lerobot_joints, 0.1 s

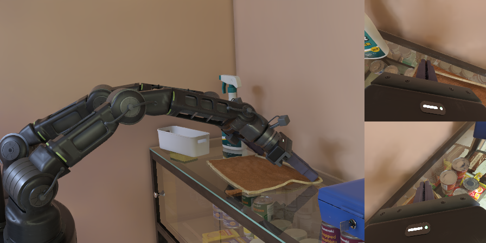R joints -19 55 -32 57 -29 32 58, 828 -275 22, 66 -32 -68, -55 -82 -14, 3. L joints -30 64 -26 46 -25 38 41, 832 50 25, 70 12 -70, 16 -99 -1, 4. Torso joints 536. Camera -9 -1569 490, 33 93 -19, 94 -34 -6
{"right_j1.pos": -19.3, "right_j2.pos": 55.4, "right_j3.pos": -31.7, "right_j4.pos": 56.8, "right_j5.pos": -28.8, "right_j6.pos": 32.3, "right_j7.pos": 58.5, "right_grip.pos": 3, "left_j1.pos": -29.6, "left_j2.pos": 64.3, "left_j3.pos": -25.9, "left_j4.pos": 46.4, "left_j5.pos": -24.7, "left_j6.pos": 38.4, "left_j7.pos": 40.7, "left_grip.pos": 4, "t1.pos": 536.4}

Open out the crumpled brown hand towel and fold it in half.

{"right_j1.pos": -19.5, "right_j2.pos": 55.3, "right_j3.pos": -32.2, "right_j4.pos": 57.2, "right_j5.pos": -29.0, "right_j6.pos": 31.5, "right_j7.pos": 59.1, "right_grip.pos": 4, "left_j1.pos": -29.6, "left_j2.pos": 64.5, "left_j3.pos": -26.1, "left_j4.pos": 46.2, "left_j5.pos": -24.7, "left_j6.pos": 38.4, "left_j7.pos": 40.9, "left_grip.pos": 4, "t1.pos": 536.3}
